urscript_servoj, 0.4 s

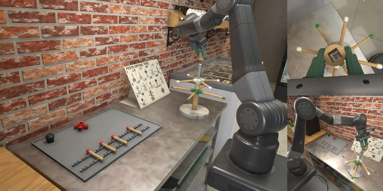R joints 32 37 64 -33 76 89, 470 -463 379, -21 -50 -84, -92 39 0, 32. Torso joints 539. Base. Camera 18 759 577, 54 -76 -35, -81 -59 5
servoj([0.5604, 0.6534, 1.1112, -0.5826, 1.3229, 1.5470])
rq_move(180)
set_torso([0.539])
set_base([0.000, 0.000, 0.0000])

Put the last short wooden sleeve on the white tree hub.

servoj([0.5593, 0.6545, 1.1372, -0.5867, 1.3008, 1.5634])
rq_move(255)
